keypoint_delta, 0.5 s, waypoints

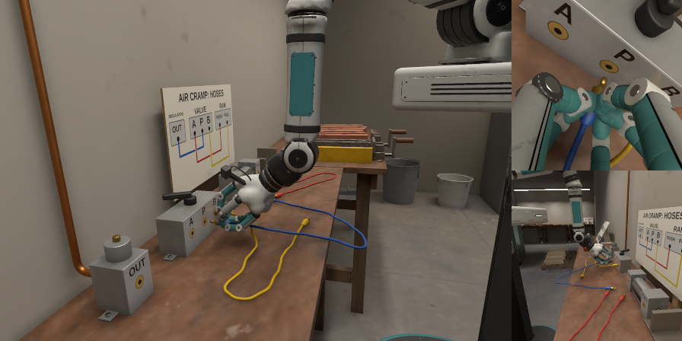R -89 323 738, -72 66 21, 47 24 85, 6, tips 0 -10 139, 6 -2 137, 5 7 138, -4 13 141, -11 -11 141. Base. Camera 380, -1 27 96, 100 4 0

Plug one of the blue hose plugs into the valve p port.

R490505504492493497496496505t500515489i478508481m485479478r515472473l527520473 B500500500
